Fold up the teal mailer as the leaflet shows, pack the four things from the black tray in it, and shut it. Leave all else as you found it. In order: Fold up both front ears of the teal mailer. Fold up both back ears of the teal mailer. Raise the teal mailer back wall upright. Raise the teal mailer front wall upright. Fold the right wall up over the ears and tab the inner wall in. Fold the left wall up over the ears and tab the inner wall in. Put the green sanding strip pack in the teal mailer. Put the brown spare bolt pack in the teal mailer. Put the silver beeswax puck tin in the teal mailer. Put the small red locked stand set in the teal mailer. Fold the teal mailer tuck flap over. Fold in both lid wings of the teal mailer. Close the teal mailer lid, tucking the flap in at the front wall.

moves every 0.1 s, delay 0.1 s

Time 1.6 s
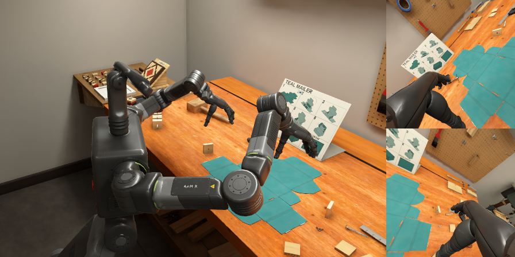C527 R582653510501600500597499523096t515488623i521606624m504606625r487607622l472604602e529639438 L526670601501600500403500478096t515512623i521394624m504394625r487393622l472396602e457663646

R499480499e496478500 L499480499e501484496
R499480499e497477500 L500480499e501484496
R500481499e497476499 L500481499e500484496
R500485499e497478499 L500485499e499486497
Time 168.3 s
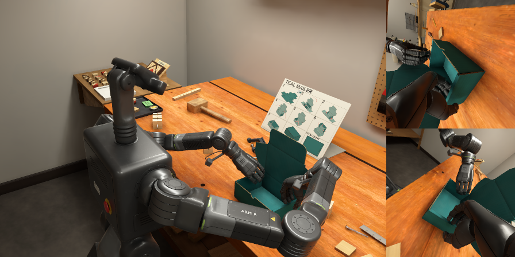C527 R585705505500600500449500586026t515526624i521568625m504567625r488568622l473570609e562659420 L559713556545580539449487585026t515474624i521433626m504433625r488433621l473430609e457689586

L495486500486497516500
L494487502486497516500
L493487504486498516500
L492487507486498516500
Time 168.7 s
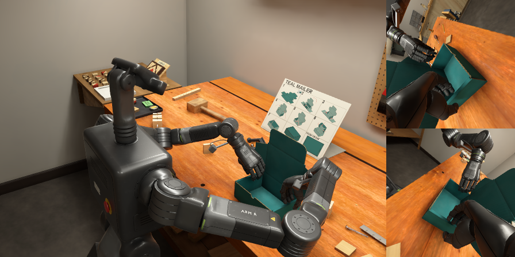C527 R585705505500600500449500586026t515526624i521568625m504567625r488568622l473570609e562659420 L556709555525594524448493585026t515474624i521433626m504433625r488433621l473430609e463684586

L492488509486498515500
L493491509487498514500
L494495506490499510500
L496499504495500506500
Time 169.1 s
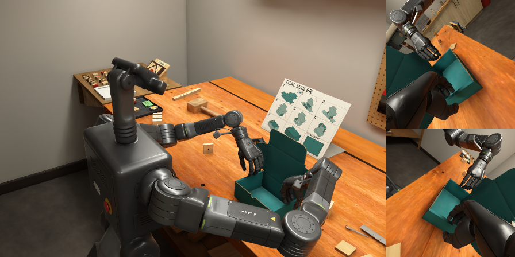C527 R585705505500600500449500586026t515526624i521568625m504567625r488568622l473570609e562659419 L553705558506600505447499585026t515474624i521433626m504433625r488433621l473430609e467680585

L497501502498500503500
hold
hold
hold
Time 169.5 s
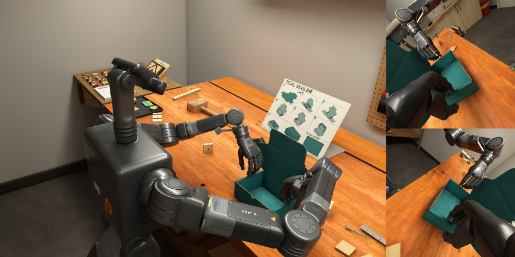C527 R585705505500600500449500586026t515526624i521568625m504567625r488568622l473570609e562659419 L552705558500600500446500584026t515474624i521433626m504433625r488433621l473430609e468679585

hold
hold
hold
L498499501
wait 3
R500502501 L500502500
R501505501 L500505500500499500500
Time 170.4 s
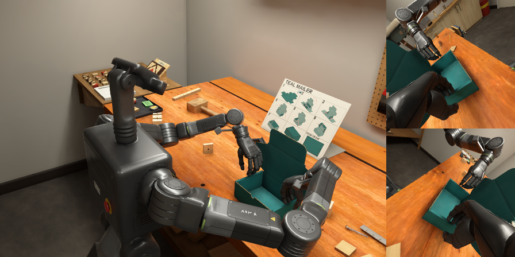C527 R585705505500600500449500586026t515526624i521568625m504567625r488568622l473570609e562659419 L552705559500600500446500584026t515474624i521433626m504433625r488433621l473430609e468679585

R500508501 L500508500
R499509501 L499509500
R499510500 L499512501i500499500
R500514500i500501501 L499516501
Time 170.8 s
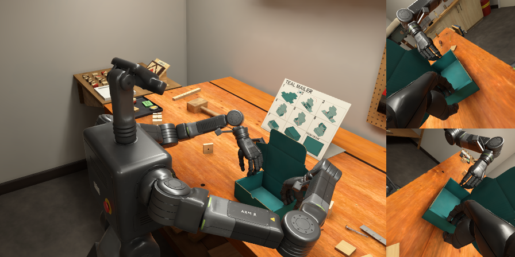C527 R585706505500600501449499586026t515526624i521566624m504567625r488568622l473570609e561660420 L552706558501600499446501584026t515474624i521434625m504433625r488433621l473430609e468680585

R500517499m501502501 L499519502
R500519499i500503502 L499521502i501497501
R501519498i500505503m500503502 Li501496501m500497501
Ri500506503 Li501495502
